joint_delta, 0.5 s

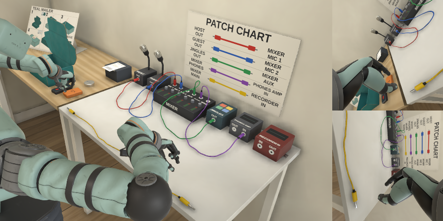R joints 76 92 -66 136 68 -89 70, 493 -323 918, 19 -52 -83, 94 34 0, 16, tips 12 20 104, 13 59 105, 5 37 62. L joints 50 91 -35 132 75 -100 99, 493 360 918, 8 27 -96, -97 -21 -14, 15, tips 13 -20 104, 13 -59 105, 6 -37 62. Torso joints 163. Base. Camera -25 -795 1554, 60 60 -53, 72 -69 3

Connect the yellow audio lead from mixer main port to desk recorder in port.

R422432452428429409673501t500500500i500500500m500500500 L498380391464398395413501t500501500i500500500m500500500 B500500500
